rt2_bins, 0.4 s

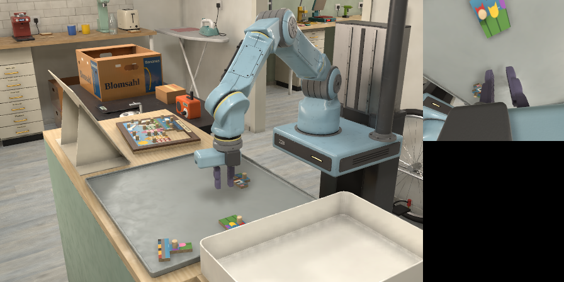R 629 297 944, 0 -1 -100, 98 -22 0, 21. Base. Camera 1135 1109 1417, -46 -81 -36, -86 50 -2

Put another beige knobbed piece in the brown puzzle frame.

0 135 178 114 128 128 158 182 128 128 128
